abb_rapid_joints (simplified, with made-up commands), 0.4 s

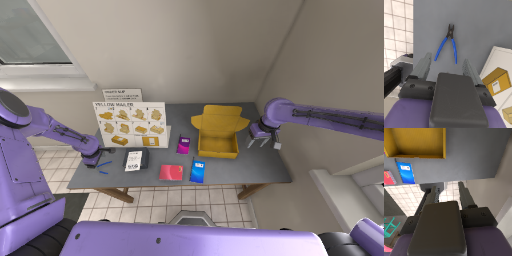R joints 141 54 32 119 -49 -78 58, 442 -268 253, 0 1 -100, 16 -99 0, 50. L joints 126 31 -19 101 -48 -21 115, 395 531 73, -2 26 -97, 100 8 0, 78. Torso joints 825. Base. Camera 126 3 755, 62 2 -79, 4 -100 0
T_ROB_R: MoveAbsJ [141.0,54.0,31.5,118.5,-48.5,-78.0,58.3], v10, fine, tool0;
T_ROB_R: g_MoveTo 50.0;
T_ROB_L: MoveAbsJ [126.1,31.3,-18.6,101.2,-48.2,-21.3,115.0], v10, fine, tool0;
T_ROB_L: g_MoveTo 78.0;
Set_torso [825.3];
Set_base [0.0,0.0,0.0];

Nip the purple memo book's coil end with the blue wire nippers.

T_ROB_R: MoveAbsJ [141.0,53.8,31.6,118.4,-48.4,-78.1,58.3], v10, fine, tool0;
T_ROB_L: MoveAbsJ [115.2,33.4,-14.7,93.6,-48.9,-18.6,116.2], v150, fine, tool0;
